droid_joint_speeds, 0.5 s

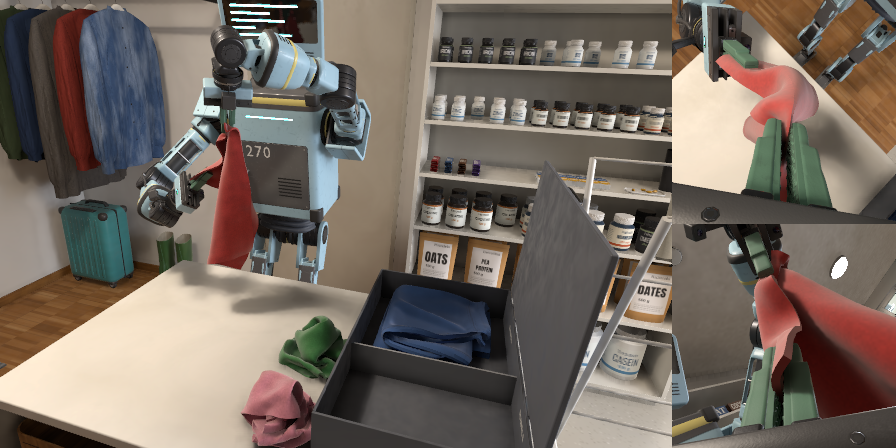R joints 49 30 -58 92 11 53 -77, 439 -25 1167, 1 75 66, 66 49 -57, 3. L joints 126 13 -98 55 -41 107 -97, 469 64 1301, -34 -27 -90, -56 83 -3, 6. Torso joints 514. Base. Camera 1453 667 1467, -90 -28 -35, -31 95 4

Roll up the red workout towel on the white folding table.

[0.19, 0.26, -0.06, 0.13, -0.23, -0.15, -0.08, 1.00, -0.05, 0.26, -0.04, 0.28, 0.22, -0.35, 0.41, 0.96, 0.001, 0.000, 0.000, 0.000]
